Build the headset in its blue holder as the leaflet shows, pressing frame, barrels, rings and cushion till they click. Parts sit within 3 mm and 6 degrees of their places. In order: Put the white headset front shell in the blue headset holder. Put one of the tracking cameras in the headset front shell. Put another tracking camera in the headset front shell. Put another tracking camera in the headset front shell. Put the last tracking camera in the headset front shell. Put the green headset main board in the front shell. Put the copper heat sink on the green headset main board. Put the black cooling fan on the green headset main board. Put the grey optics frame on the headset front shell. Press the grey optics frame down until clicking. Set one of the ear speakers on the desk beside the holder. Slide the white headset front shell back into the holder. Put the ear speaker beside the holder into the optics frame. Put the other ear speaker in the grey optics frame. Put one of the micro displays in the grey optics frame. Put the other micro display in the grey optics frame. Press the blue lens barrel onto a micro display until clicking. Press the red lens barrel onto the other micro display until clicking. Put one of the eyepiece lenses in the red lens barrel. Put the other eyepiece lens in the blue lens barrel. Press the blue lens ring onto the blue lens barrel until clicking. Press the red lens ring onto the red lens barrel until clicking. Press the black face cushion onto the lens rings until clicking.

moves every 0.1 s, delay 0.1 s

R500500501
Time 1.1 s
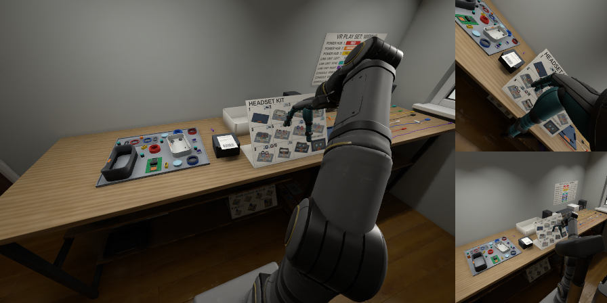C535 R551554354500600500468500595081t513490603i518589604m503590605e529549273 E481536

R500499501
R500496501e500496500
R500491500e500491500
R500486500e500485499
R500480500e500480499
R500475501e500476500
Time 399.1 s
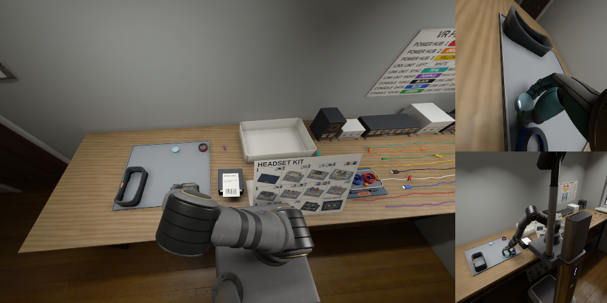C554 R442683316500600500423500564036t512514605i518563606m504562605e482569266 E495555

Rt501509499i500495499
Rt501514497i500493498m500499499
Rm500497499
Rt501513498i499491499m500494499
Ri499490499
hold
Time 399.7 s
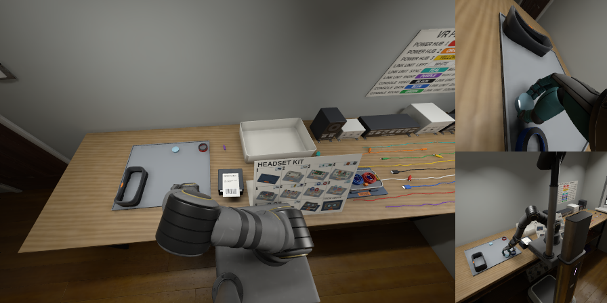C554 R442683316500600500423500564034t513516604i518562605m503562605e482569266 E495555

hold
hold
R501493501
R501483500
R501460501
R501438500
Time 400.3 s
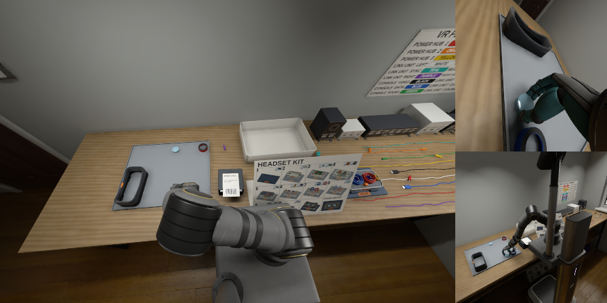C554 R442681316500600500423500563034t513515605i518561606m503561605e484567266 E495555

R501422500
R502415501
R506414507
R512417517500501499500
R524434536500505499500
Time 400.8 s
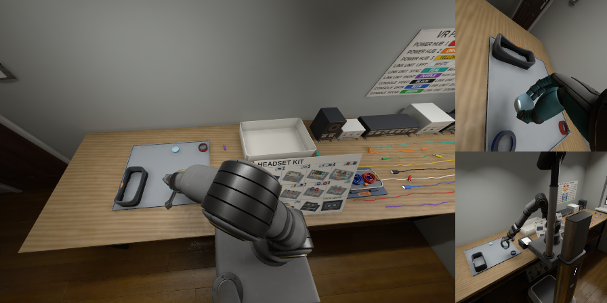C554 R442654316499600500423500564034t513515605i518561606m503561605e506549270 E495555

R535454553500509499500
R544475565500512500500
R547488572500513500500
R549496575500514500500
R550498576500514500500
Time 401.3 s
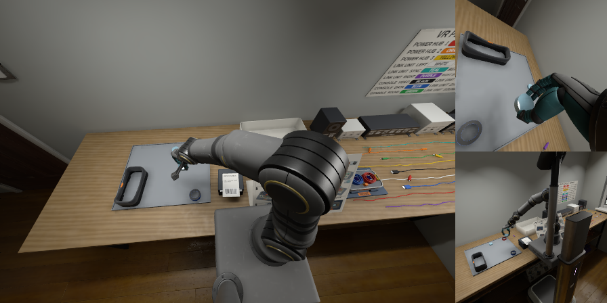C554 R455637335500600500430500572034t513515605i518561606m503561605e522544276 E495555

R553499575501514500500
R556500573501514500500
R563500566501514500500
R569500559500514500500
R575500550500513500500
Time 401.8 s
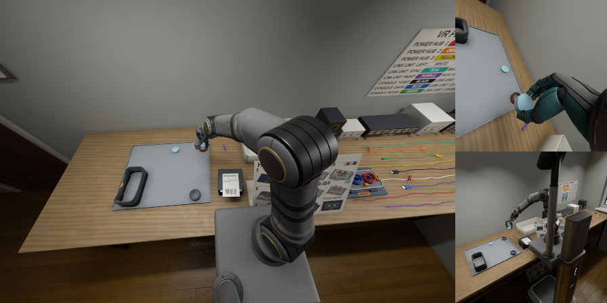C554 R475636363500600500445500584034t513515605i518561606m503561605e523546286 E495555

R579500544500513500500
R581499540501513500500
R583500538501513500500
R583500537501513500500
R583500537500513500500
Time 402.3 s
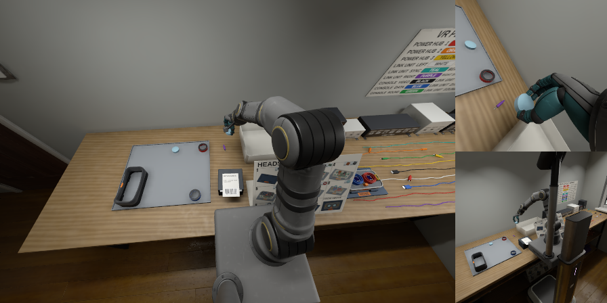C554 R504636380500600500461500592034t513515605i518561606m503561605e530548293 E495555

R584500533500513500500
R585500528500513500500
R587500518500512499500
R589500508500512499500
R589500499501512500500
